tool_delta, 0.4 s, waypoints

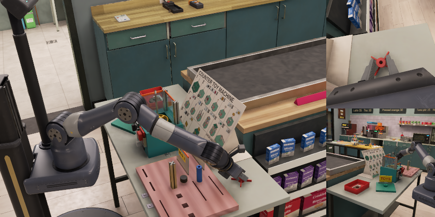R 239 997 1173, 55 77 33, 51 0 -86, 32. Base. Camera 1805, -4 50 87, 100 7 0

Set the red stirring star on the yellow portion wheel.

R502500498500500500470 B500500500
